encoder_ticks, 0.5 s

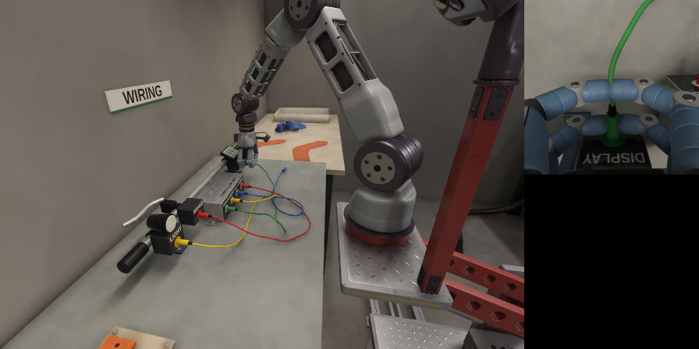R joints 32 29 110 0 41 -122, 729 -274 65, 0 0 -100, 1 100 0, 0, tips 18 -6 128, 18 4 128, -18 12 128, -18 -10 128. Torso joints 387. Base. Camera 452 629 469, 22 -88 -42, -97 -22 -3
2413,2382,3301,2051,2511,663,0,18,-6,128,18,4,128,-18,12,128,-18,-10,128,387,0,0,2048

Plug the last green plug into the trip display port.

2413,2383,3300,2052,2511,663,24,18,-18,131,18,20,131,-18,19,131,-18,-19,131,387,0,0,2048
